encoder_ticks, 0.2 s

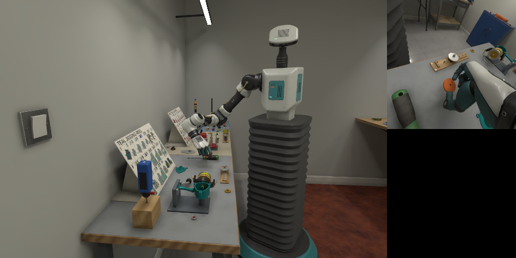R joints 2 42 104 82 -88 -47, 372 -294 855, -22 14 -97, 42 91 4, 19, tips 17 23 107, 17 70 108, 7 45 64, -10 42 57, -22 41 52. Torso joints 390. Base. Camera 1403 432 1300, -76 -61 -21, -62 78 -2
2075,2528,3236,2986,1051,1511,19,17,23,107,17,70,108,7,45,64,-10,42,57,-22,41,52,390,0,0,2048

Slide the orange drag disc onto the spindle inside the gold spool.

2086,2506,3237,2971,1066,1631,4,17,25,105,18,65,106,7,45,64,-11,42,57,-21,40,52,390,0,0,2048
